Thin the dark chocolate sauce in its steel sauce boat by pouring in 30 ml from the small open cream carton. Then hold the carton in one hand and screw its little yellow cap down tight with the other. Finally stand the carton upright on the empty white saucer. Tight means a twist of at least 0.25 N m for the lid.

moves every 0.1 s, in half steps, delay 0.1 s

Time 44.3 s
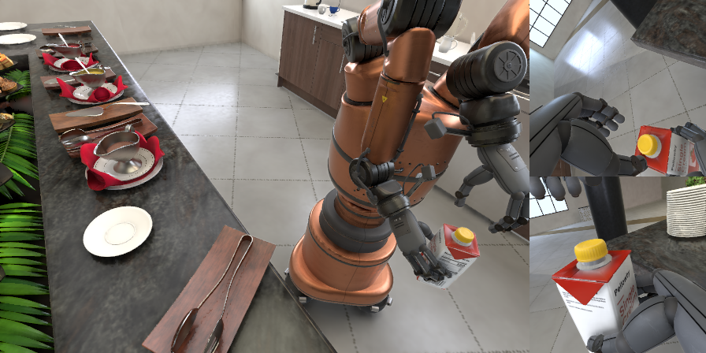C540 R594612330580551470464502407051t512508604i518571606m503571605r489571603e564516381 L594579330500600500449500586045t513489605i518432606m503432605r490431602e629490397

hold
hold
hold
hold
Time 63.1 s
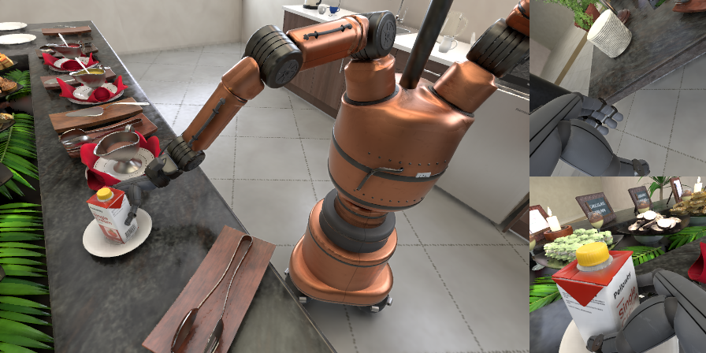C540 R425626361479554418404504527051t512508605i518571606m503571605r488571602e510547405 L632569334500600500551500586054t513494604i517428605m504428605r489427602e661473410

Rt500498500i500502500m500502500r500502500
Rt500497500i501504500m500504500r500504500
Rt500494500i500507500m500507500r500508500
Rt501482498i500513500m500517500r500515500
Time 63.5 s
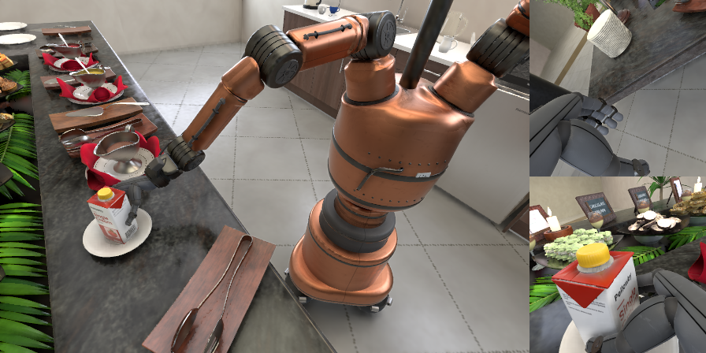C540 R425625361479554418404504527055t512505605i518573606m503573605r489573602e510547405 L633569334500600500551500586054t513494604i517428605m504428605r489427602e661473410

Rt501482497
Rt500489498i500510498r501508500
Rt500498500r501505500
hold
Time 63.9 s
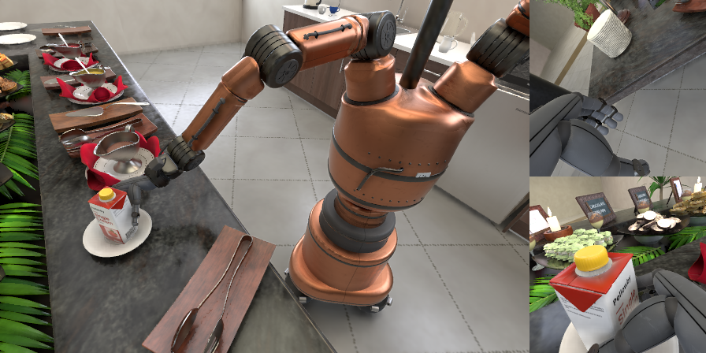C540 R425625361479554418404504527080t513488603i518586605m503589605r489587602e510547405 L632569334500600500551500586054t513494604i517428605m504428605r489427602e661473410

hold
hold
hold
hold
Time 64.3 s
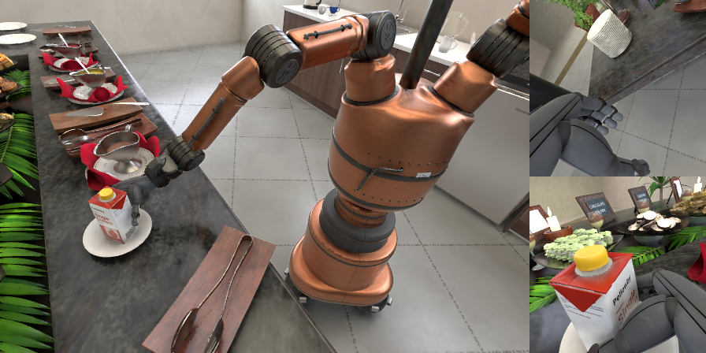C540 R425625361479554418404504527080t513489603i518587605m503590605r489590602e510547405 L633569334500600500551500586054t513494604i517428605m504428605r489427602e661473410

hold
hold
R501496503
R502484510
